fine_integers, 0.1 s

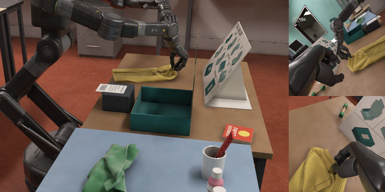R 579 -22 819, -29 12 -95, 90 38 -23, 0, tips 15 41 123, 21 53 125, 4 52 124, -13 49 122, -28 51 109. L 515 170 932, 17 -47 -87, -29 82 -50, 30, tips 15 -24 125, 21 -69 125, 4 -69 125, -12 -69 121, -27 -72 110. Base. Camera 685 -1744 1468, -13 89 -43, 99 16 3
57874,-2200,81947,-15944,-23412,968,0,1453,4073,12294,2061,5266,12500,381,5250,12383,-1280,4881,12186,-2757,5086,10915,51544,17014,93158,-4980,29111,-7816,3004,1481,-2399,12476,2106,-6884,12518,397,-6922,12535,-1233,-6936,12121,-2724,-7188,10956,0,0,0

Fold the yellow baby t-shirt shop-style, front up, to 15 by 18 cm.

57048,-2351,83898,-16882,-23690,572,0,1573,4755,12044,2023,4760,12307,384,5251,12406,-1280,4927,12187,-2713,5159,10914,51537,17027,93150,-4980,29109,-7812,3007,1475,-2344,12440,2109,-6879,12520,368,-6863,12579,-1230,-6942,12118,-2806,-7125,10951,-7,-13,0
